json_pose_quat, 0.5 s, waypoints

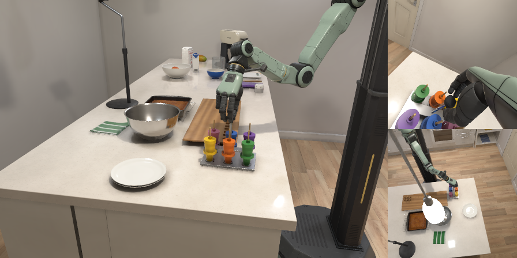R 547 451 192, 1 0 -100, 31 95 0, 39, tips 19 27 148, 30 85 149, 8 85 149, -14 49 80. Base. Camera 496 1556 588, 16 -91 -38, -98 -17 0
{"arm": {"position": [0.547, 0.451, 0.192], "rotation": [0.007, 0.159, 0.987, 0.001], "gripper": 0.039, "thumb": [0.019, 0.027, 0.148], "index": [0.030, 0.085, 0.149], "middle": [0.008, 0.085, 0.149], "ring": [-0.014, 0.049, 0.080]}, "base": [0.000, 0.000, 0.000]}

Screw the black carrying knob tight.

{"arm": {"rotation": [0.003, -0.224, 0.975, 0.001], "gripper": 0.029, "thumb": [0.019, 0.031, 0.149], "index": [0.030, 0.080, 0.150], "middle": [0.008, 0.078, 0.149]}}
